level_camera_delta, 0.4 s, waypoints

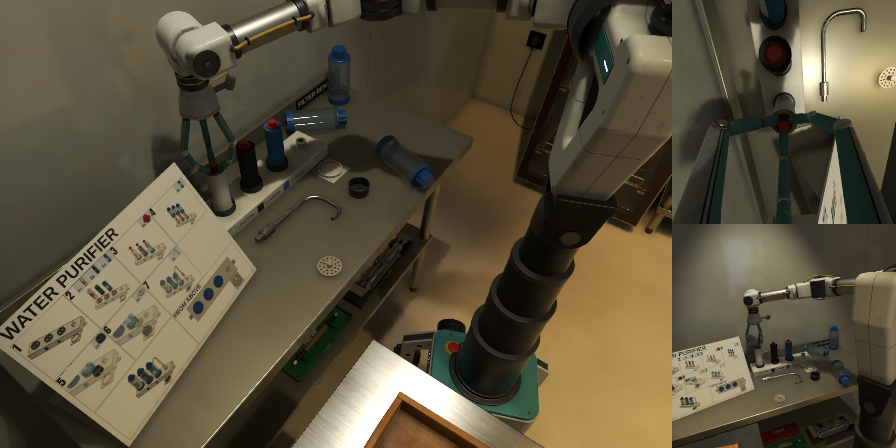R -270 706 811, -1 100 0, 30 0 -95, 17, tips 0 -14 198, 14 7 198, -13 7 199. Base. Camera 884, 0 74 67, 100 0 0

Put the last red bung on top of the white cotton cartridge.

R500503502500500499485t500515495i479489492m521488492 B500500500
